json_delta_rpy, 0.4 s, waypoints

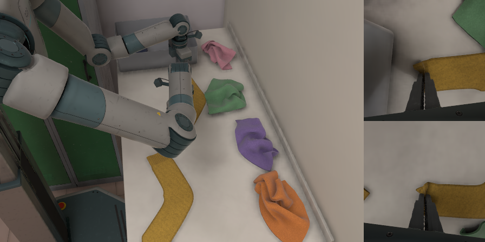R 521 35 14, 0 0 -100, 71 71 0, 3. L 609 323 15, 0 1 -100, 16 -99 -1, 4. Base. Camera 258 -855 1029, 20 65 -73, 95 -30 -1

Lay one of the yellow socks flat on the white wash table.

{"right": {"position": {"x": -28.0, "y": -104.5, "z": 101.7}, "grip": 0.02}, "left": {"position": {"x": -33.2, "y": -104.1, "z": 101.5}, "rotation": {"roll": -0.4, "pitch": -20.5, "yaw": -1.1}, "grip": 0.01}, "base": {"forward": 0.0, "left": -0.1, "turn_left": 0.0}}
